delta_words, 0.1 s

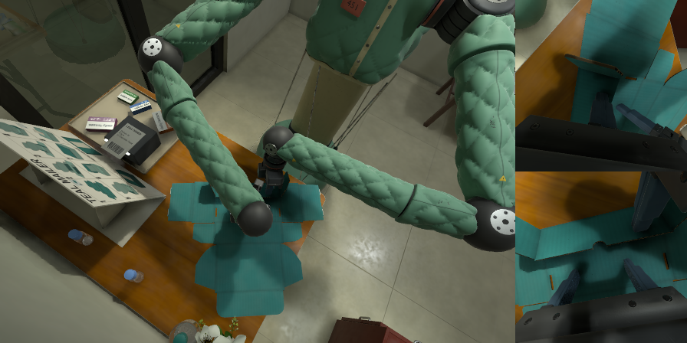R 63 798 263, -2 92 40, 100 0 5, 80. L 133 782 329, 1 96 -29, 6 -29 -95, 0. Base. Camera 1565, 11 89 45, 99 -12 0

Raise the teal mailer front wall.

R left 2 up 1 ccw 1 L right 3 up 31 away 14 tipnear 1 open 1 B500500501
